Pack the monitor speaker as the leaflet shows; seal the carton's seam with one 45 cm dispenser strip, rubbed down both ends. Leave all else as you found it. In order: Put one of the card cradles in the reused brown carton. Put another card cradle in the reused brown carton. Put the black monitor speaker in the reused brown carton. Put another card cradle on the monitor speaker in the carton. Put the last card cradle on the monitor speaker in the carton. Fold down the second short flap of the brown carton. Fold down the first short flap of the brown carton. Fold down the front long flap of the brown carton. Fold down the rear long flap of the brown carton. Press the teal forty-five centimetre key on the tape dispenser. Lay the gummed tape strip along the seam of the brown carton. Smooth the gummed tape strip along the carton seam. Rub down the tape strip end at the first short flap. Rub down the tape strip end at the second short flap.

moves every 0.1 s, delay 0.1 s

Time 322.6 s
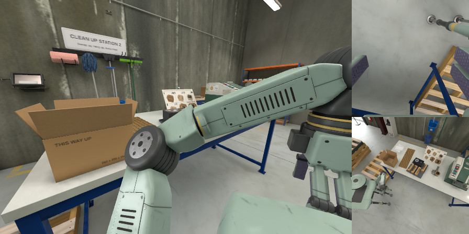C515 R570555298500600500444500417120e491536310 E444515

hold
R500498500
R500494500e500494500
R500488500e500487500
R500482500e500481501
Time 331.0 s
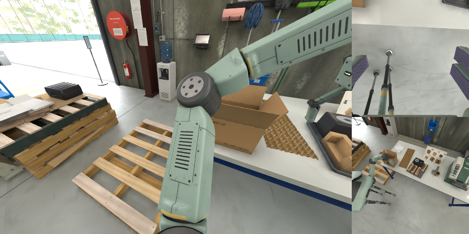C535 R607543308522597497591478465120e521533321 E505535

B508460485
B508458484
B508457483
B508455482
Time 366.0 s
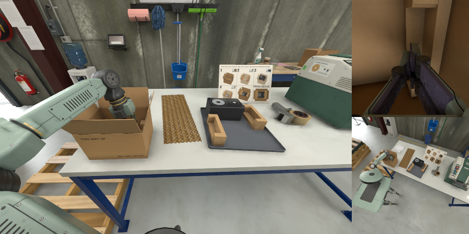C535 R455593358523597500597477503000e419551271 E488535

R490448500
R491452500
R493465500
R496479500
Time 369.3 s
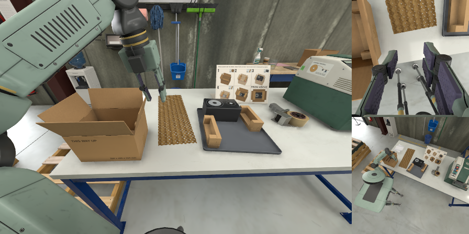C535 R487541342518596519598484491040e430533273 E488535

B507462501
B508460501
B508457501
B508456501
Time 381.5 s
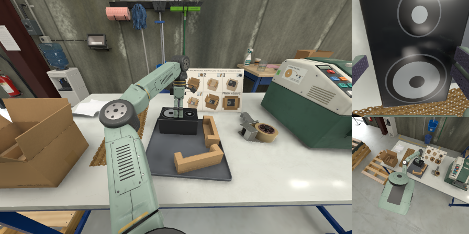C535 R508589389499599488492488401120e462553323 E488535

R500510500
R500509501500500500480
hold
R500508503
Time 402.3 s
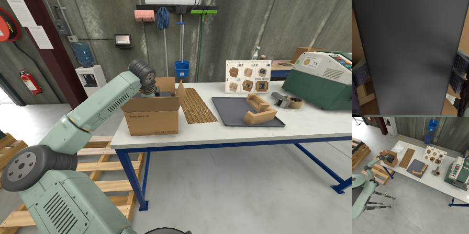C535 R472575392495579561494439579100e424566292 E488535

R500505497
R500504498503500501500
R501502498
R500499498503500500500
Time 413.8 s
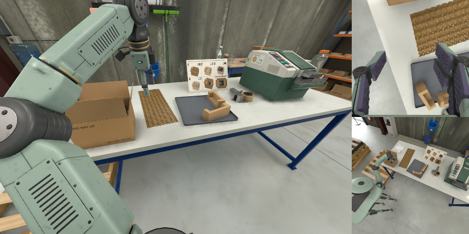C535 R474545370499597522493478597075e433535289 E488535

B499459456
B499461459
B500465463
B500470468
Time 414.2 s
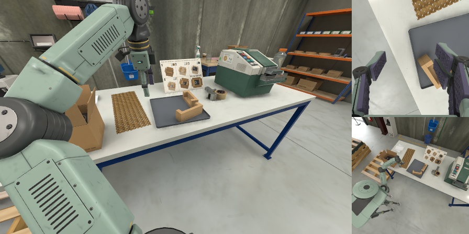C535 R474545370499597522493478597075e434535290 E488535

B500477474
B500482481
B500489488
hold
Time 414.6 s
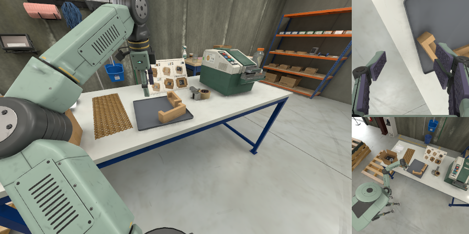C535 R474545370499597522493478597075e436535291 E488535

hold
hold
hold
hold
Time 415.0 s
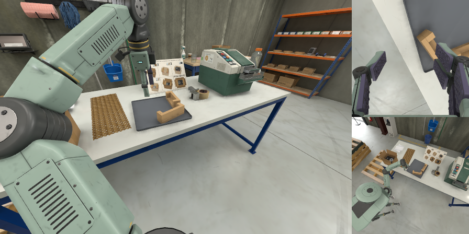C535 R474545370499597522493478597075e437535291 E488535

hold
hold
R501505504503509499497
R501510508506519498500
R501515511508527497500
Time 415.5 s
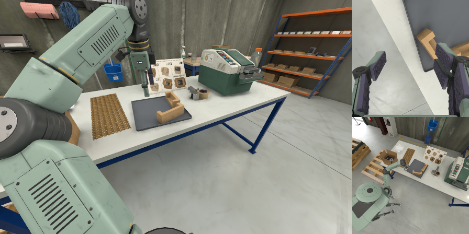C535 R474545370500597523494477597075e436536291 E488535

R502516512510531497500
R503517513513533498500
R502517513514532499500
R502517514515532499500
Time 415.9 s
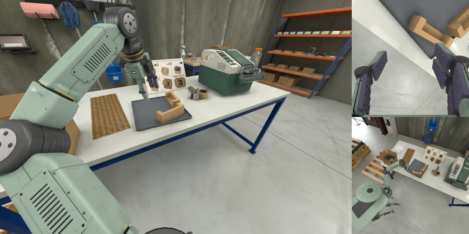C535 R475552376516593534535463586072e429548291 E488535

R502517514517531500500
R502518514519531501500e488544501
R502518513520529502500e491544502
R503518513521528503500
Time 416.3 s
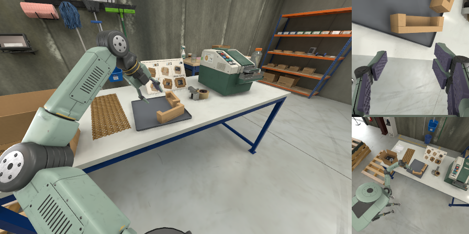C535 R476559381533584543567447552072e424564292 E488535

R502517513523527504500
R502517513525527505500
R501517514525526505500
R502518514526524505500
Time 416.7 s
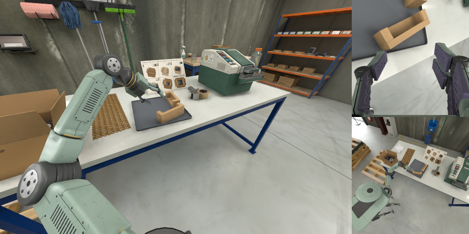C535 R477566387548571552581442504072e421581291 E488535

R502517514527522506500
R502517513529520507500
R502517513530519507500
R502517513530518508500
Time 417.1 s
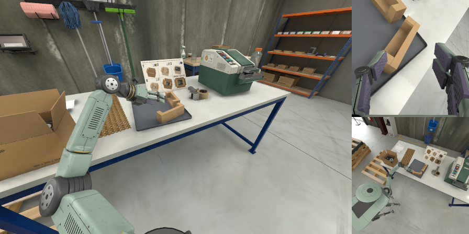C535 R477573392560554558580457458072e423599291 E488535

R502517513530516508500
R502515512528513508500
R501512509523510506500
R501507505514506504500
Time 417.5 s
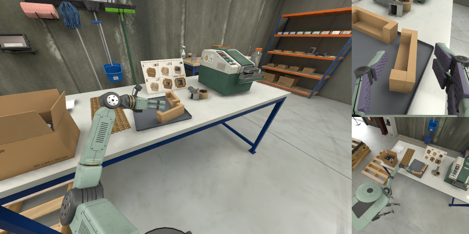C535 R478579397569538562571484431072e428615290 E488535

R500502502505502501500
hold
R500500500
hold
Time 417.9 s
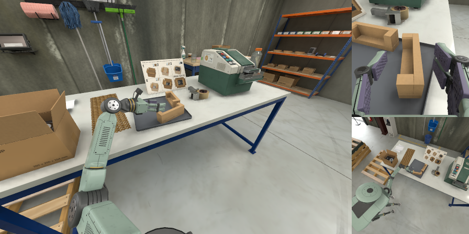C535 R478581399572531563566500425072e430619290 E488535

Re490489492
R500499500e479474484
Re473463478
Re475460478
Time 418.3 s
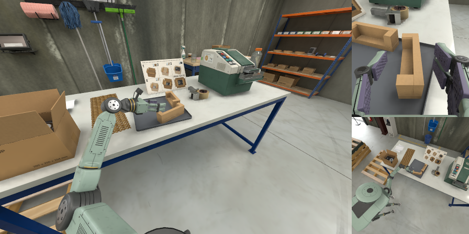C535 R479581399572531563566500425072e426615287 E488535

Re479459480
Re482455481
Re486454484
Re490455487
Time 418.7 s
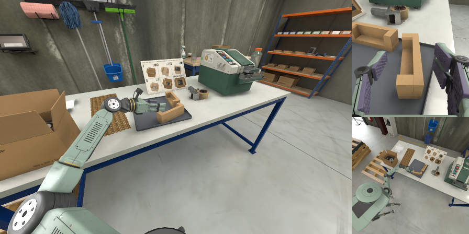C535 R478581399572531563566500425072e417598279 E488535

R500501500e493458489
Re497458492
Re499460492
Re501462493
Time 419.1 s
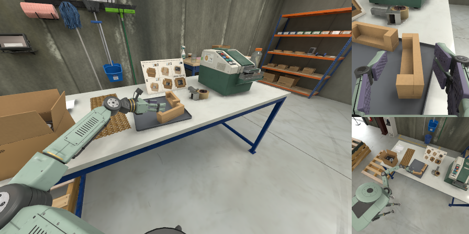C535 R479581399572531563566500425072e414580274 E488535

Re504461496
Re505465496
Re507467498
Re506474498
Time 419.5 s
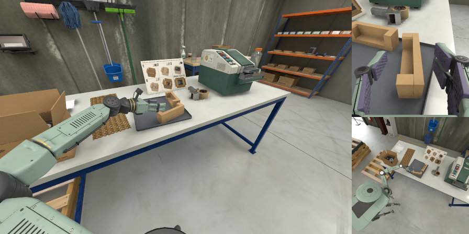C535 R478581399572531563566500425072e415564272 E488535

hold
R500500500
hold
hold
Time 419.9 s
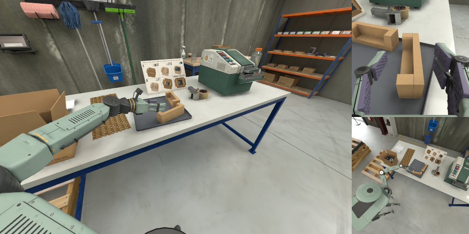C535 R478581399572531563566500425072e417558272 E488535

R501506500
R501513501
R501521501
R502523502
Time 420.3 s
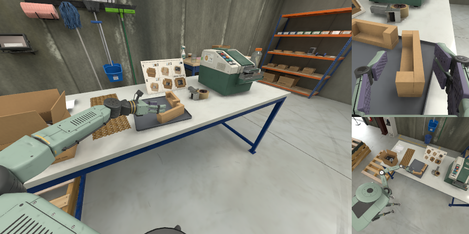C535 R479585399572531563566500425072e416560272 E488535

R502525502
R503524502
R502523501e499510503
R503523501
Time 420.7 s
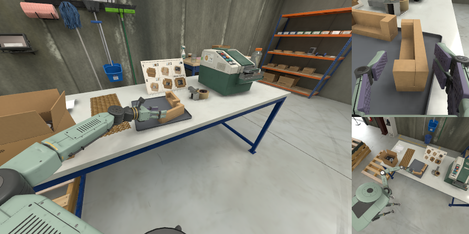C535 R480595400572531563566500425072e415566274 E488535

R502521502
R502516502
R501509501
hold
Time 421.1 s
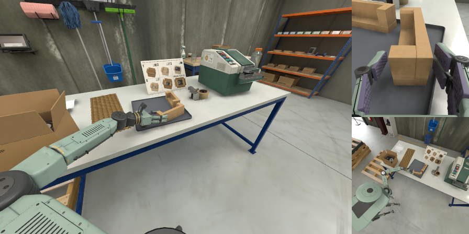C535 R480602401572531563566500425072e415570275 E488535

hold
R499499500499500501468
hold
R500500500500500500500
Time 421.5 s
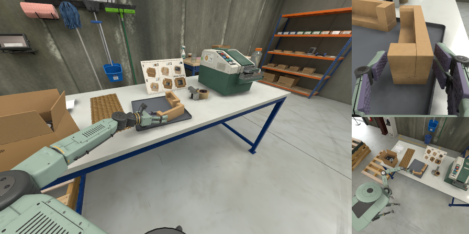C535 R480602401571532562566500425070e415570275 E488535

hold
hold
hold
hold
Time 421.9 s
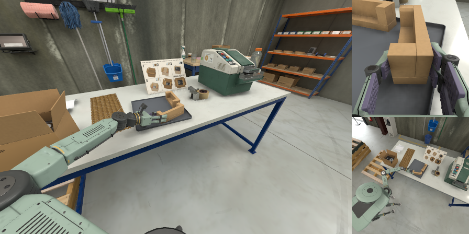C535 R480603401572531562566500425053e415570275 E488535

hold
hold
hold
R499499500
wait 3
R500494499499500501500
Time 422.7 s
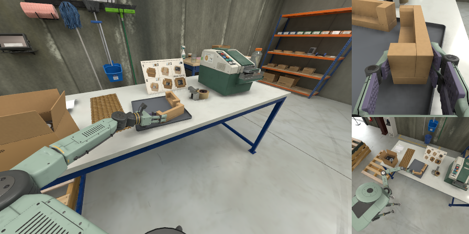C535 R480602401572531562566500425053e415570275 E488535

R500486499497500503500
R499474499493500508500
R499465499488500514500
R499459499485500518500e535422511
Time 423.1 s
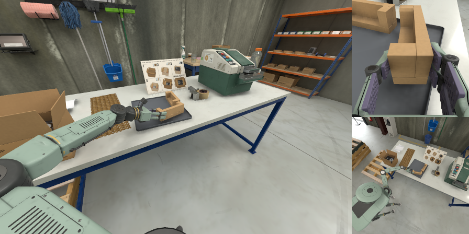C535 R480595400569541560566500425053e417561276 E488535

R500457500482501521500e540434516
R501459502481502522500e537459525
R502462503480503524500e534480536
R502467506481505525500e535494547
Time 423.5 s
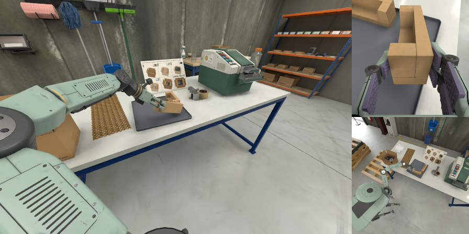C535 R480579400553572544564500423053e432535282 E488535

R502472508482508525500e542502556
R503479509483511524500e550508559
R505483508484512525500e559512560
R507489507485513526500e568511554
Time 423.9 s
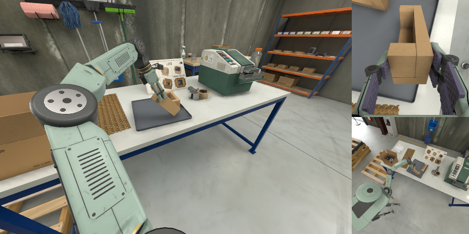C535 R480567403527595518554500416053e448534303 E488535

R509494506486513526500e578508546
R511499505487513527500e583509537
R512504503489512527500e579512527
R511508501491511523500e559511517
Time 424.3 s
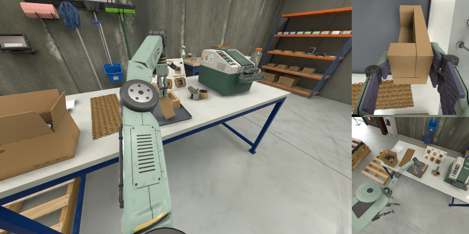C535 R484564405494600498538500408053e478538322 E488535

R508510501493508518500e534509507
R504512500496505511500
R502512500498503506519
R500507500
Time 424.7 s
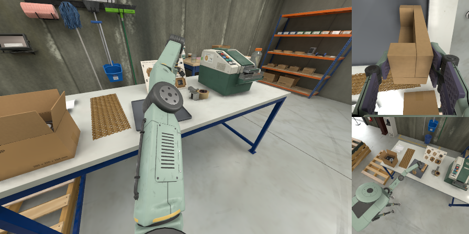C535 R487568405471595491529500404053e494541326 E488535

hold
hold
hold
hold
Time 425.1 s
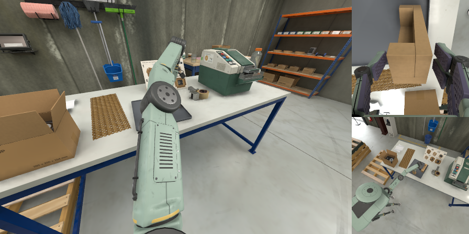C535 R487569405470595491528500404072e492540326 E488535

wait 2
R497503499502500491500
R494506498505500482500
R489507497507500475500
R489507497508500470500
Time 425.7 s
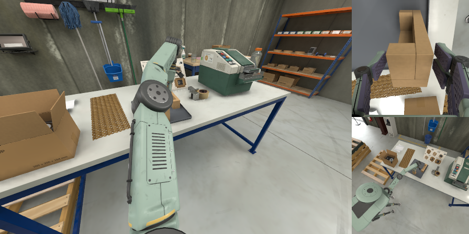C535 R486570405477597493528500404072e483538324 E488535

R490507497509500468500e432510476
R490507497509500468500e434520476
R490507496509500468500
R491507497509500468500
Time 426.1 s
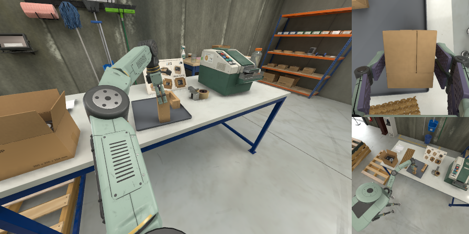C535 R482574404522597506528500404072e458541315 E488535

R492508497509500469500
R491509498509499468500
R492509498509500469500
R492510498509500470500
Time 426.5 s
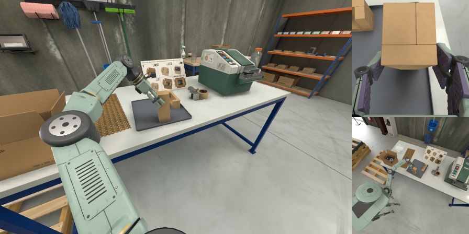C535 R479577403560578517528500404072e437554305 E488535

R493510498508500470500
R493510498508500471500
R494509498507500474500
R495508498506500478468
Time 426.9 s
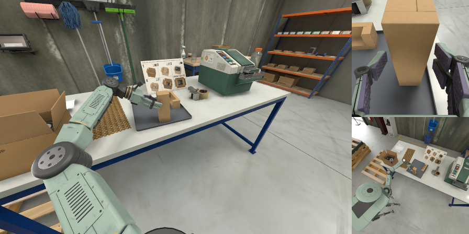C535 R476581402586545525528500404072e427576299 E488535

R497504499504500487500
R499502500
hold
hold
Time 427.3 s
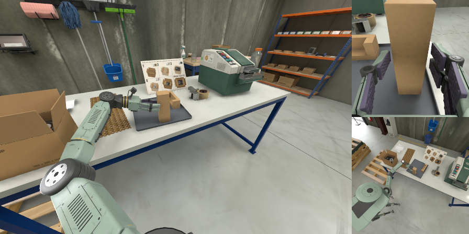C535 R474583401593525527528500404062e425588297 E488535

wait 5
R501501500
hold
hold
hold
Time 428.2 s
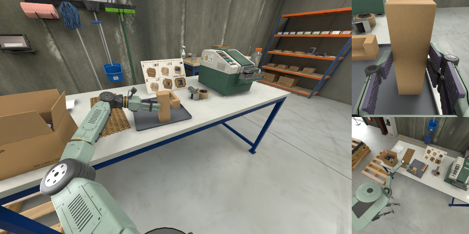C535 R475583402593524527528500404053e425588297 E488535

R500495500
R500487500e500489502
R501472500e501482503
R501461500501500501500
R501459498504501504500
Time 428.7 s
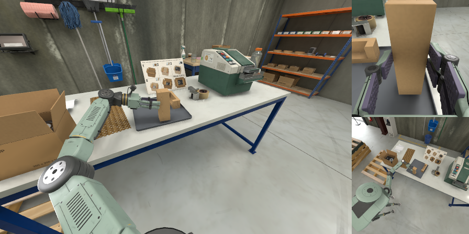C535 R475578401593525527528500404053e425584297 E488535

R501462495509502507500
R502469491515504513500
R503476489520505519500
R504479487523507523500e497470489
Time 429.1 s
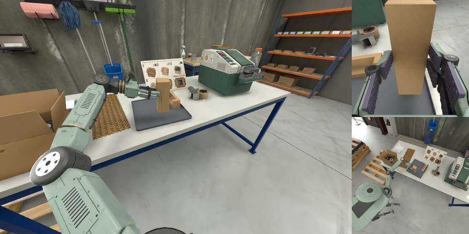C535 R475563400591531528524514404053e426574298 E488535

R504480486524509524500
R504480486523511524500
R503481487522512524500
R504481487521513524500
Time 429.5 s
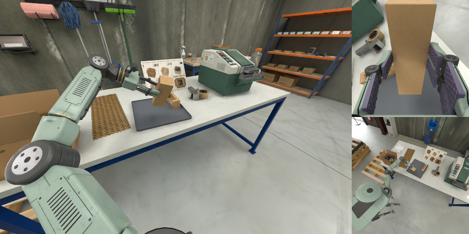C535 R477555394581550531502550413053e425563294 E488535

R504481486520514525500
R504480486519515526500
R504480486518515526500
R504480487517517525500
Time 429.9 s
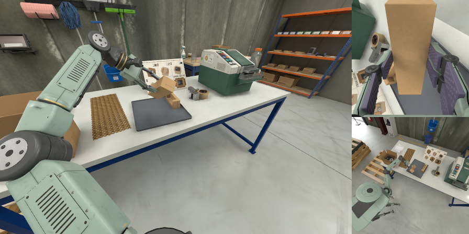C535 R478547389566567534466566433053e427553292 E488535

R503480486516518526500
R503480486514519526500e512481501
R504480486513519526500e513481503
R504480487511520526500
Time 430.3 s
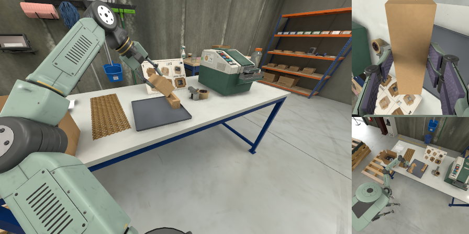C535 R479539383547580537429559462053e431543290 E488535

R503480487510521526500
R504480486509521526500e515481502
R503481487508520526500e514486505
R503483489506518523500
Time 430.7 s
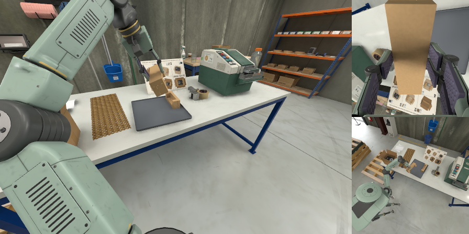C535 R481531378530588538407536490053e437535291 E488535

R502486491504515518500
R501492495502509511500
hold
R500500500
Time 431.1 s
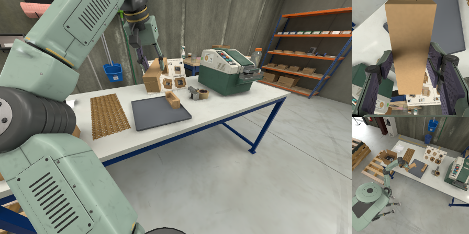C535 R482525374512591540401507515053e441530291 E488535

hold
hold
hold
B501502503
B504506512
